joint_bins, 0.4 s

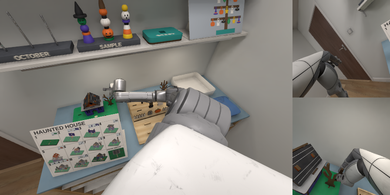R joints 14 50 -29 97 13 -57 88, 659 -446 930, 27 22 -94, 75 -66 7, 0, tips 17 39 134, 18 60 135, 7 49 68, -11 47 60. L joints -10 52 -20 132 -7 -50 57, 520 354 1042, 46 0 -89, -89 0 -46, 104, tips 9 10 133, 25 -112 135, 6 -113 135, -11 -113 131. Torso joints 871. Base. Head -58 47. Camera 96 -68 1570, 36 -58 -73, -85 -53 0

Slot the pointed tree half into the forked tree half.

128 135 133 140 136 118 126 22 127 124 128 127 133 128 128 128 134 128 127 135 128 128 128 128 128 128 128 255 128 128 128 128 128 128 128 128 128 128 128 128 128 128 128 128 128 128
